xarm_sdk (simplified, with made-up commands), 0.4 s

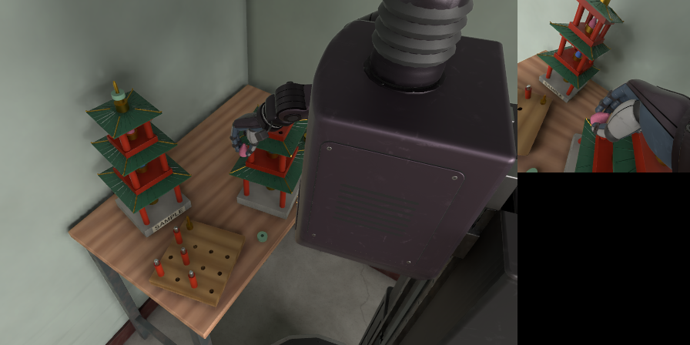R 328 -302 1051, 8 10 -99, 93 -35 4, 14, tips 13 25 104, 20 52 105, 5 53 105, -8 36 47, -18 34 43. Base. Camera 69 319 1703, 23 -64 -74, -94 -33 0
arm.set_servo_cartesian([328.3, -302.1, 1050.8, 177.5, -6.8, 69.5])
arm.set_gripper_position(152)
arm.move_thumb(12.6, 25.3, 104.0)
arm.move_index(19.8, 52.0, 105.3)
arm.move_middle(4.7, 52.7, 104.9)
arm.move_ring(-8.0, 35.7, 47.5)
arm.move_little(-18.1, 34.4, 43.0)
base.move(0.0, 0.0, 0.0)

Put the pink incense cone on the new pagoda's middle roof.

arm.set_servo_cartesian([299.3, -382.0, 1113.3, 179.7, -1.2, 58.8])
arm.set_gripper_position(2)
arm.move_thumb(13.9, 34.4, 101.3)
arm.move_index(18.9, 46.0, 103.2)
arm.move_middle(4.6, 47.2, 102.9)
arm.move_ring(-8.1, 35.0, 47.9)
arm.move_little(-17.9, 34.4, 43.0)
base.move(0.1, -0.2, 0.0)
